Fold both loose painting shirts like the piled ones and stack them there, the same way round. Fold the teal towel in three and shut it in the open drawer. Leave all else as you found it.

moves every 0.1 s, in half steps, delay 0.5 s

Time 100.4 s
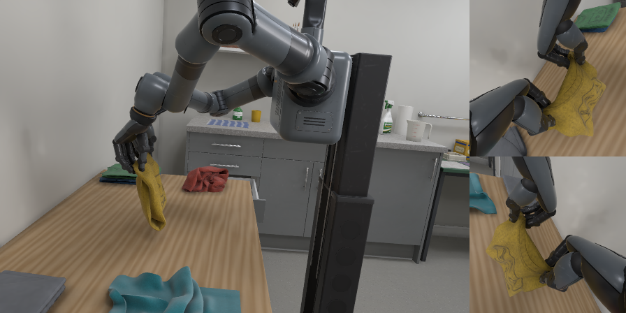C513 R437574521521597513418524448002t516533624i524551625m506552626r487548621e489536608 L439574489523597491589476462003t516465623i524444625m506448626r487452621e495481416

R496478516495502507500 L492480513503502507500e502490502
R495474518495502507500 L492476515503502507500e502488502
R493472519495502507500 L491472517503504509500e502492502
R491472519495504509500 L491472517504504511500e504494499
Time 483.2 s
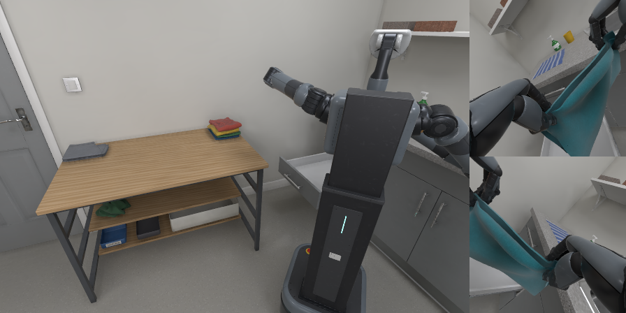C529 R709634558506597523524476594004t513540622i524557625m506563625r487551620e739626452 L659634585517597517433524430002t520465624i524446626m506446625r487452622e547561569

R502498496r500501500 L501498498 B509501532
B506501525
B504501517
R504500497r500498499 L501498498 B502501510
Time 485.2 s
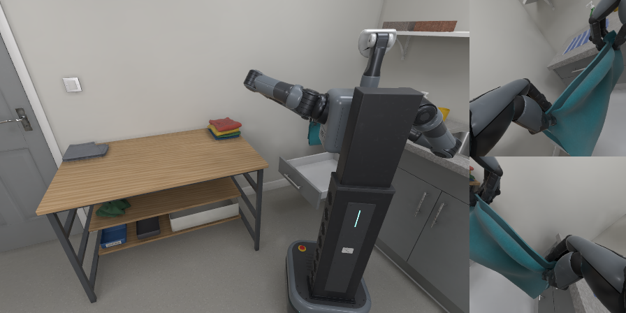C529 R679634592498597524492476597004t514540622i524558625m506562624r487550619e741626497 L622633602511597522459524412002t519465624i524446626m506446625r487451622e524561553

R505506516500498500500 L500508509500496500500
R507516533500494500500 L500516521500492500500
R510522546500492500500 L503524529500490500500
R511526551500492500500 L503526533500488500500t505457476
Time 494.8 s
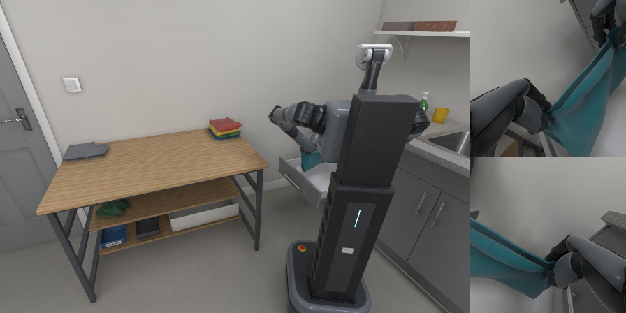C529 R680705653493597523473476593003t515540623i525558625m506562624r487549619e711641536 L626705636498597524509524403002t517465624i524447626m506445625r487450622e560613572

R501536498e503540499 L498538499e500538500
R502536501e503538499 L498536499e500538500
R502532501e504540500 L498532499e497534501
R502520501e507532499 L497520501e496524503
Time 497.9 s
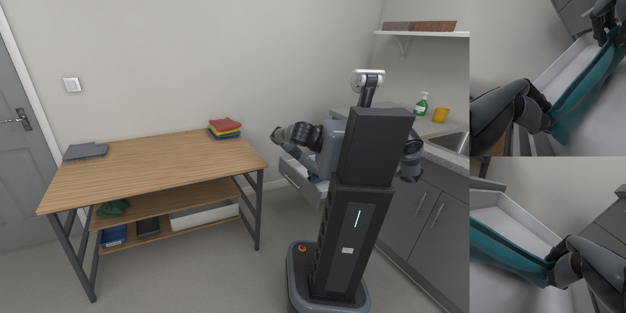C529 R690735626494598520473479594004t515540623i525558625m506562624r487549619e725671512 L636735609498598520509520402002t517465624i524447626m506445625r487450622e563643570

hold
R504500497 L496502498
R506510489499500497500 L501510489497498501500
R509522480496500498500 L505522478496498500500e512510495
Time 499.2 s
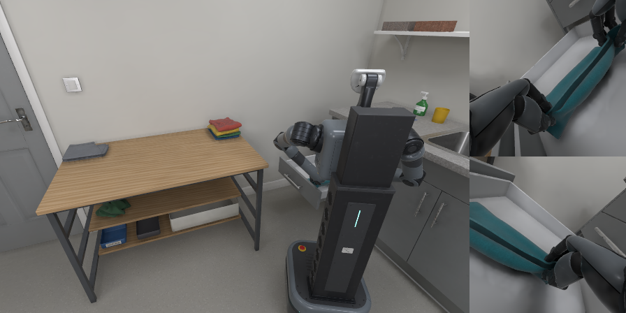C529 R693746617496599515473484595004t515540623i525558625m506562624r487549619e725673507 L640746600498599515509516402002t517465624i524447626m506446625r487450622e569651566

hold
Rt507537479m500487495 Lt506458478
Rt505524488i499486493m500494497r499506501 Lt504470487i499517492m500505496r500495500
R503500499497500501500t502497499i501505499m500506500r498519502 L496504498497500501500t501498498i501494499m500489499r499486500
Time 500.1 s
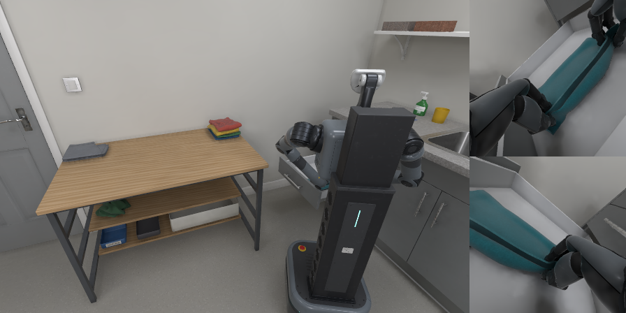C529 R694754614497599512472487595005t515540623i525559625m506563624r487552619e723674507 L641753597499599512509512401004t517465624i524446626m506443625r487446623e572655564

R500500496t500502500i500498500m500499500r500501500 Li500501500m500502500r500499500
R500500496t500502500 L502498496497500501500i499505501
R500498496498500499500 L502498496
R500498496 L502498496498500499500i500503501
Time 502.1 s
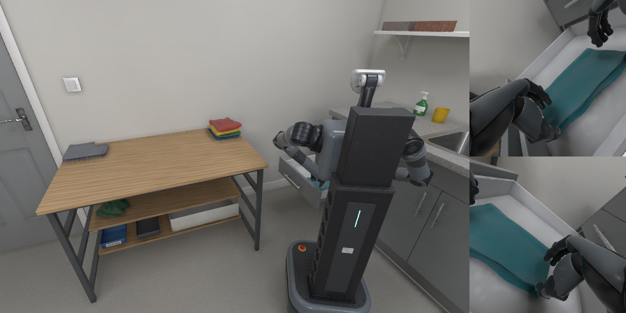C529 R696740611497599510472490596046t517516623i526578625m506578624r485578621e731670503 L642740594499600510509510401046t517485624i526422625m506422624r485422621e567649567

R497480496t500508500i499492500m500492500r501492500 L500482500
R493462492502502501500t500512500i499488500m500488500r501488500 L499466502e493478510
R491450491502504501500t500511500i499488500m500488500r501488500 L496456503e489472512
R490446490502504501500t500510500i499488500m500488500r501488500 L495452502e485472510
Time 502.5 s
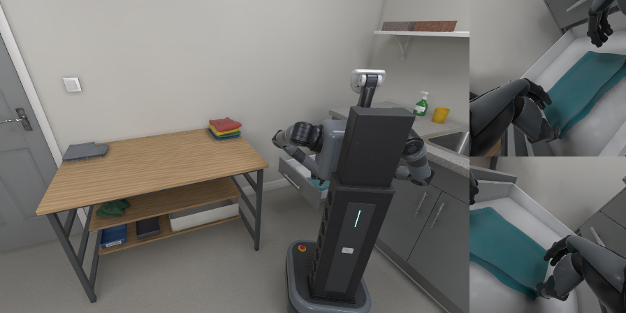C529 R696738612497600510472490596046t517516623i526578625m506578624r485578621e732669503 L641738594498600510509510401046t517485624i526422625m506422624r485422621e566647568

R484446487502504501500t500509500i499495500m500495500r500495500 L495450502500502500500e482472508
R481450485502506501500t500502500i500495500m500495500r500495500 L494448503e481468510
R478456486503506499500t500503500 L491444504
R474468484503506499500t500503499i500497499m500498499 L490442506500502500500
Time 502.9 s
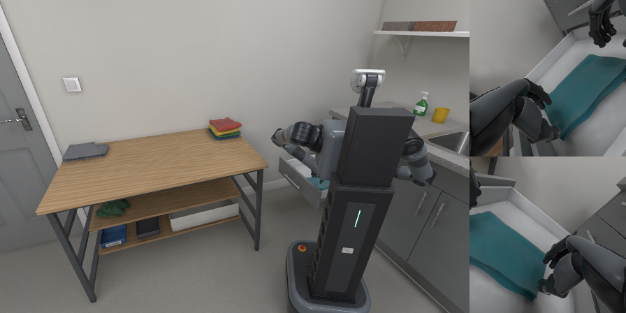C529 R695732611497599511473488596027t517525624i525568625m506569625r485568621e733668501 L641733595498600510509510401046t517485624i526422625m506422624r485422621e565645569

R467478480504508502500t501512496i499493497m500497498 L487440507
R459484476504510502500t500501500i500499500m500499500 L481440506500502500500e470458505
R449488473503512499500t500505499i500497500m500498500 L472438506502504501500
R442490469503512499500t501510496i500494498m500497499 L463436505500504500500
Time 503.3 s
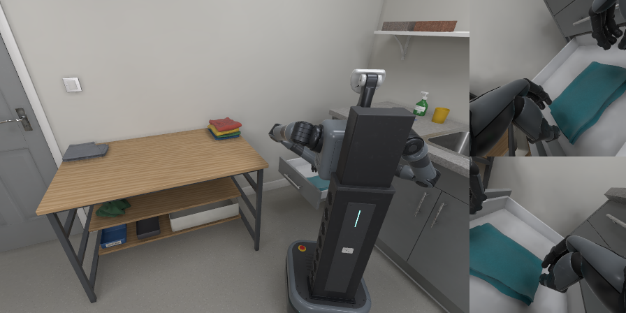C529 R692722609497599513477487596011t517533624i525560625m506561625r486560621e735668497 L640723595499600510508510401046t517485624i526422625m506422624r485422621e561639571

R432490466504512500500t500497502i500503501m500501501 L452434506500504500500
R427490463504512500500t499494502m500502501 L442432507500506500500e433440478
R421492460503512499500 L435434506499506502500
R419494461504512500500e444526486 L434436505499506502500
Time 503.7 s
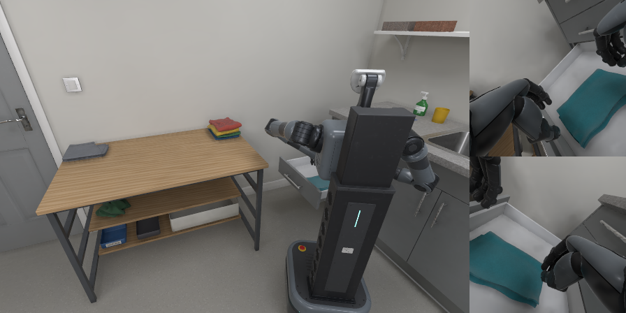C529 R684716603498599516484484597002t517538622i524555624m506557624r486558621e731671493 L636708596499599510506510401046t517485624i526422625m506422624r485422621e555631572

R416498462504514500500e444524486 L431440506500506500500
R424498464504512500500e443522488 L435446506500504500500
R443500472502510501500e456516490 L454462505500504500500
R464502483500506500500 L477478501
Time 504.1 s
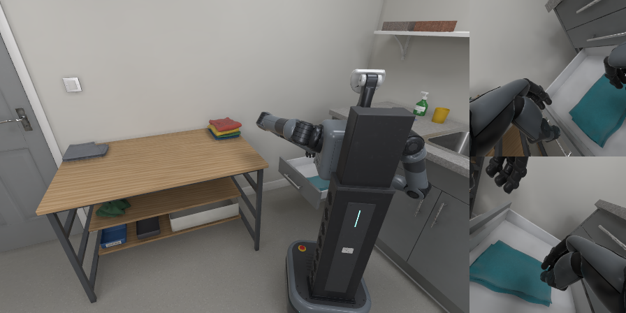C529 R669714596499598518493482598004t517537623i524557625m506558624r486558621e721678488 L625694597500599510503510401046t517485624i526422625m506422624r485422621e542620569

R474502489500504500500 L492486502500502500500e476534476
R476502490502504501500 L488488505e466580462
R474502489502506501500 L483490502500502500500e470604454
R472502485500506500500 L478486502e475616444
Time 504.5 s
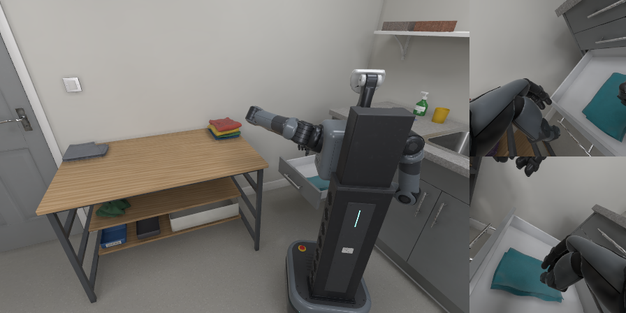C529 R652713588501598521502479598006t516536623i524558625m506558624r486558621e709684485 L611681598500599510499510401046t517485624i526422625m506422624r485422621e526608558

R460504481500508500500 L473480504e484626432
R443506474503510499500 L465476506502502501500e497630424
R431508468503512499500e466508513 L460472508e516632423
R426512465503514499500e465506520 L457470509502502501500e538632425
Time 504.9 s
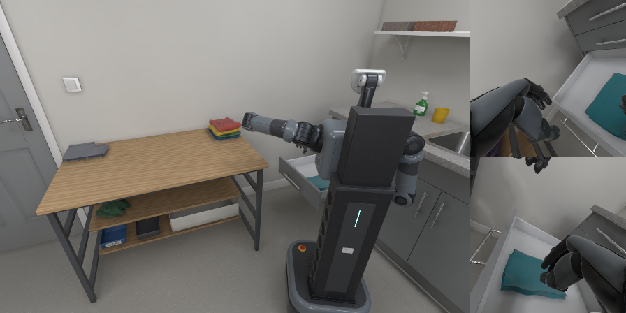C529 R646713585501598522506478597006t516536623i524558625m506558624r486558621e703685484 L608678599500599510497510401046t517485624i526422625m506422624r485422621e520614551

R427514468503514499500e450504512 L457470509e554618436
R430516470503514499500e444502504 L458472507499502502500e561596449
R440516473503514499500 L461474504e559574466
R450518478503514499500 L465478506502504501500e552554475
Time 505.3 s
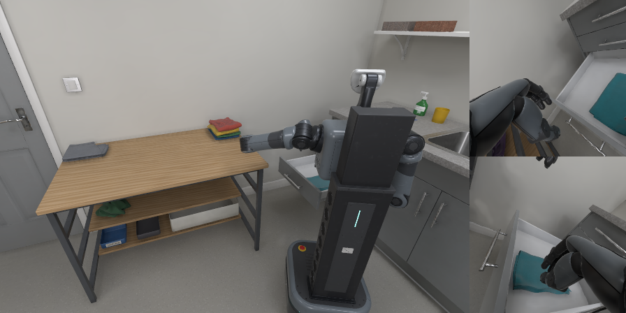C529 R636714580503597523513477597006t516536623i524558625m506558624r486558621e696686483 L602673599501599510494510401046t517485624i526422625m506422624r485422621e517639537

R463522485502512501500 L468480505e540536485
R472528489502508501500 L470482505499502502500e529522493
R479536493502506501500e490498519 L473484504499502502500e516512495
R482546495502506501500e500500534 L477488506502504501500e504504497
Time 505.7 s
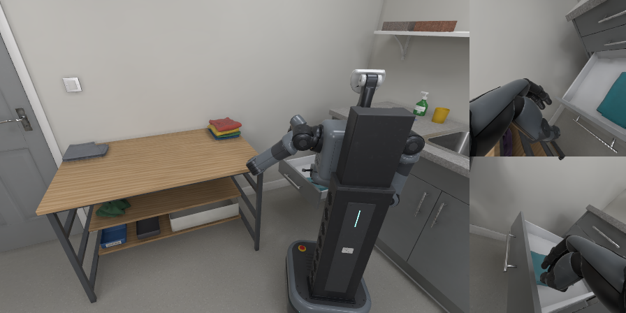C529 R620717573506597524523475594006t516536623i524558625m506558624r486558621e686687486 L592667601501600510493510401046t517485624i526422625m506422624r485422621e527664523

R487552495501504498500e501500537 L479490505e497500496
R488554496501504498500e500498534 L479492505500502500500
R492552498502504501500e498496533 L480494503
R496552500500504500500e499496531 L483496502500502500500
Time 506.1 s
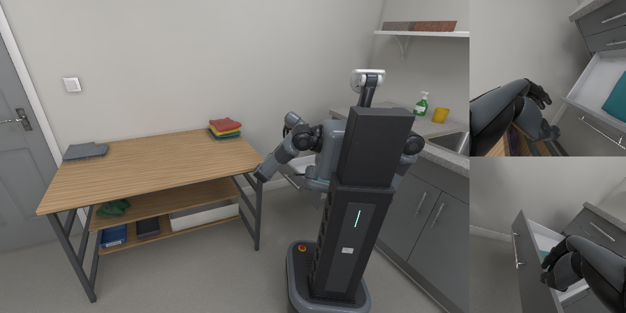C529 R613722569508596525530473592006t516536623i524558625m506558624r486558621e678687486 L586663601501600510491510401046t517485624i526422625m506422624r485422621e536673519

R497542501e498496526 L487496502500502500500
R500522500e500498513
hold
L500500500
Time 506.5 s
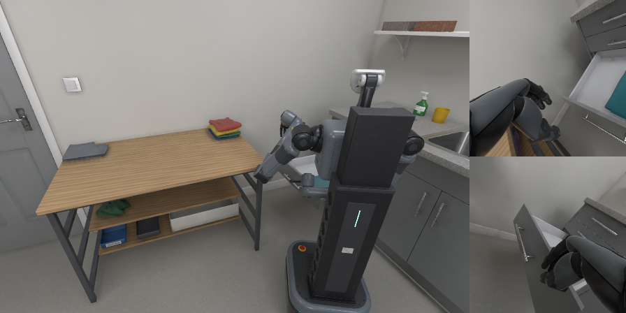C529 R610734568510596526534472590006t516536623i524558625m506558624r486558621e677686493 L581661603501599510488510401046t517485624i526422625m506422624r485422621e536673518

hold
R504500502502502501500
R513500505503504499500
R521500507503504499500
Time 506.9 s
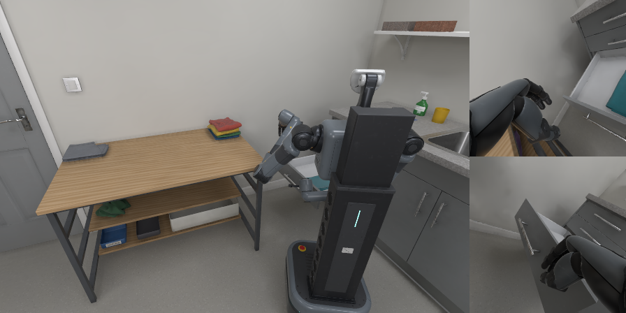C529 R609741568511596526535472589006t516536623i524558625m506558624r486558621e677686499 L578660603501599510487510401046t517485624i526422625m506422624r485422621e535673517

R527500510503504499500
R531500510504506497500
R539504512504508497500r500503500
R539504512505508498500
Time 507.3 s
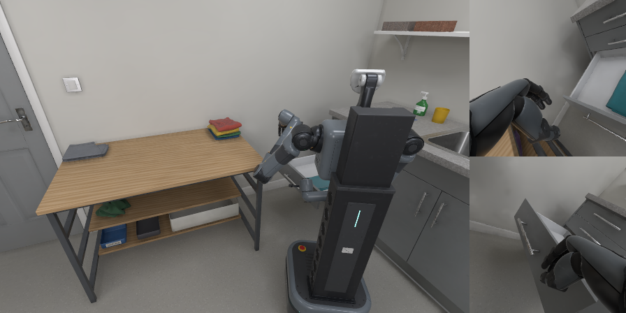C529 R609741568510596526535472589006t516536623i524558625m506558624r486558621e677686498 L578660603501599510487510401046t517485624i526422625m506422624r485422621e535673517

R541504513505508498500r500503501
R543502514504508497500r500503501
R544502515504508497500
R546502515505508498500
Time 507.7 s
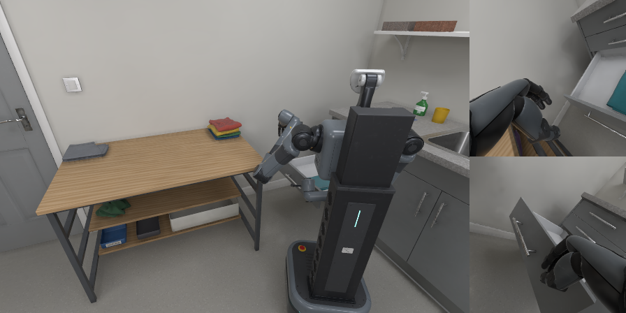C529 R614741570513595528538469587006t516536623i524558625m506558624r487556621e680686498 L578660603501599510487510401046t517485624i526422625m506422624r485422621e535673517

R549504515506508497500r500503501
R551504516506510497500
R551502516506510497500e524498506
R552502517507510495500e525498509
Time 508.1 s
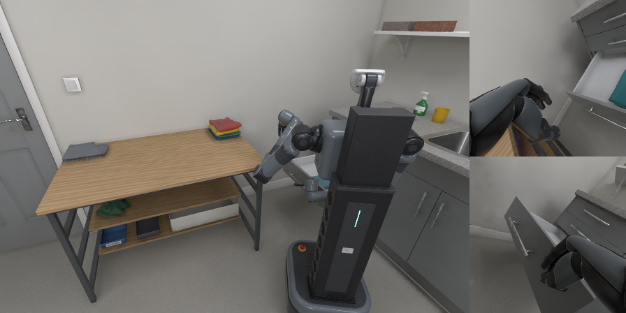C529 R623742573516594530542466584006t516536623i524558625m506558624r486558621e683686498 L578660603501599510487510401046t517485624i526422625m506422624r485422621e535673517

R554502517507510495500
R554502517507510495500
R554502517509510496500
R556502518510510494500
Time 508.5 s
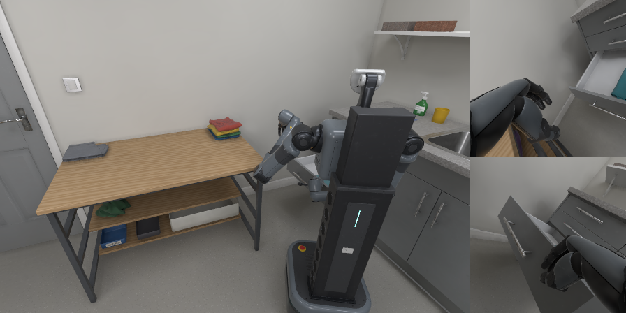C529 R633742577520592533546461580006t516536623i524558625m506558624r486558621e687686498 L578660603501599510487510401046t517485624i526422625m506422624r485422621e535673517

R558502519508510493500
R558502519508512493500
R558502519508512493500
R558502519507510495500r500504501
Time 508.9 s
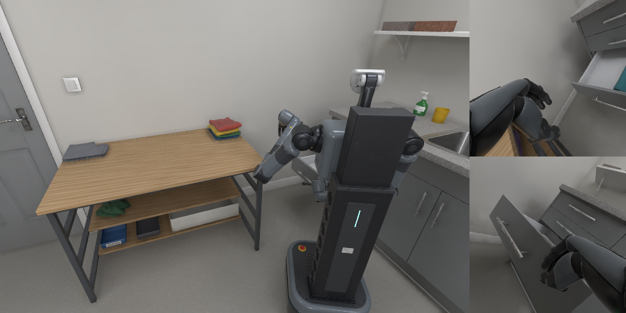C529 R643742581526589537550455574006t516536623i524558625m506558624r486558621e692686500 L578660603501599510487510401046t517485624i526422625m506422624r485422621e535673517

R559502520508510493500
R558502519508510493500
R556502518508510493500
R558502519508510493500r500504501e518494514
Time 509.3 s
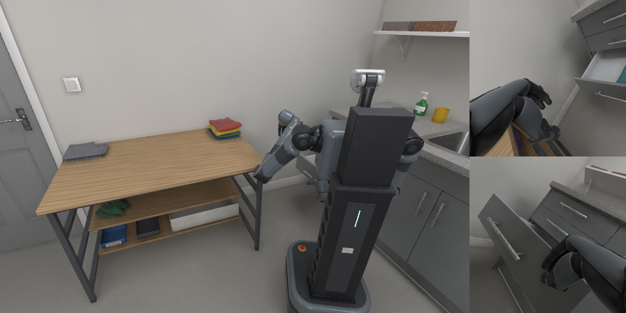C529 R654743585533586540553448567006t516536623i524558625m506558624r486558621e695685500 L578660603501599510487510401046t517485624i526422625m506422624r485422621e535673517

R558502519508510493500
R558502519506508494500r500505501
R556502518506508494500
R556502518506508492500
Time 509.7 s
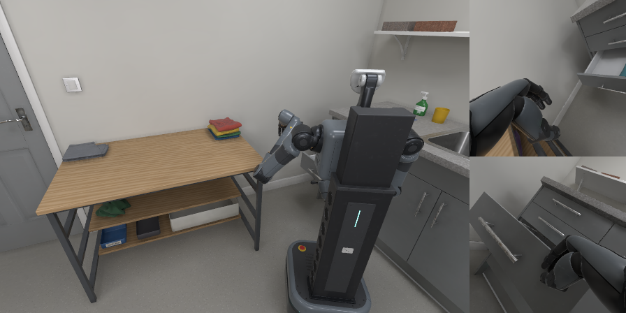C529 R666743589539582542555442560006t516536623i524558625m506558624r486558621e698685502 L578660603501599510487510401046t517485624i526422625m506422624r485422621e535673517

R554502517506508492500
R552502517506508494500
R550502517506508494500
R548502516506508494500
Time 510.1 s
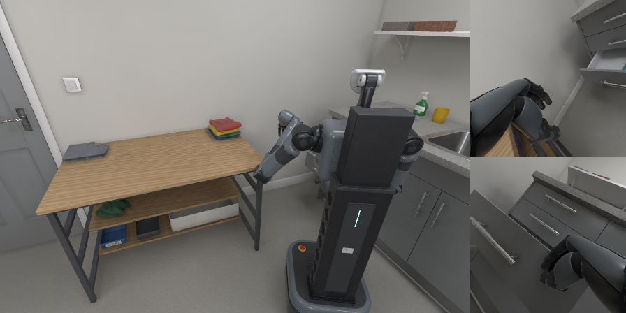C529 R677743594546577544556437554006t516536623i524558625m506558624r486558621e700684504 L578660603501599510487510401046t517485624i526422625m506422624r485422621e535673517

R546500515505508496500
R546500515505506496500
R544502515505506496500
R543502514503506495500r500504502
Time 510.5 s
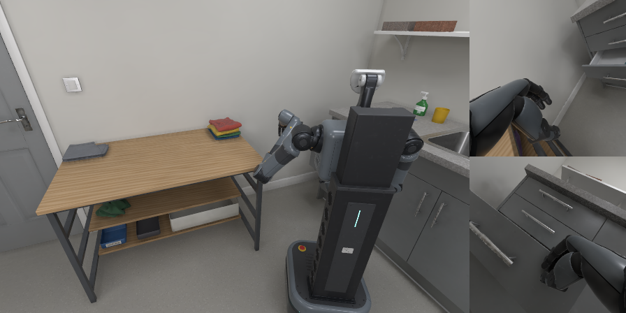C529 R688744597552573544555432548006t516536623i524558625m506558624r486559621e702683507 L578660603501599510487510401046t517485624i526422625m506422624r485422621e535673517

R541502513503504495500
R538500514503504495500
R536500513502504496500r500503501
R533500511504504497500
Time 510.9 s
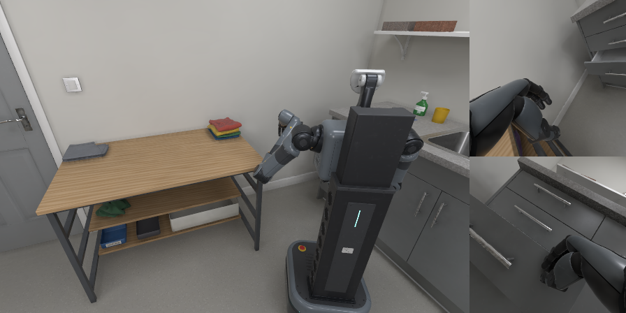C529 R695744600556570544555428543006t516536623i524558625m506558624r486559621e702682509 L578660603501599510487510401046t517485624i526422625m506422624r485422621e535673517

R531500510504504497500r500503501
R528502508502502496500
Rr500502500
R508500502
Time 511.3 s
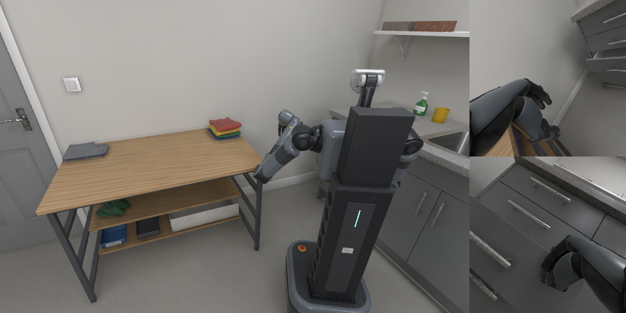C529 R704744604561566544554425539006t516536623i524558625m506558624r486559622e702681512 L578660603501599510487510401046t517485624i526422625m506422624r485422621e535673517

hold
hold
R510500503
R515500506
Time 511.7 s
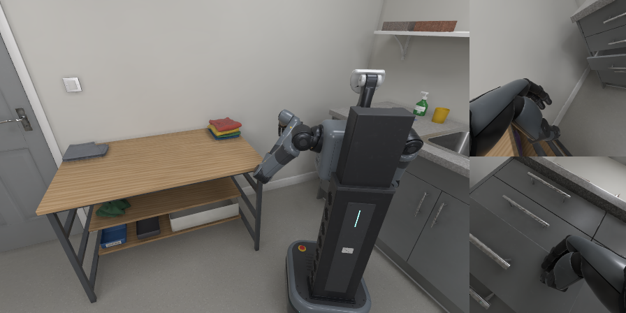C529 R709745606563564544553423536006t516536623i524558625m506558624r486559621e702681514 L578660603501599510487510401046t517485624i526422625m506422624r485422621e535673517

R523500508
R527500510
R531500510
R533500511m500501501
R535500512
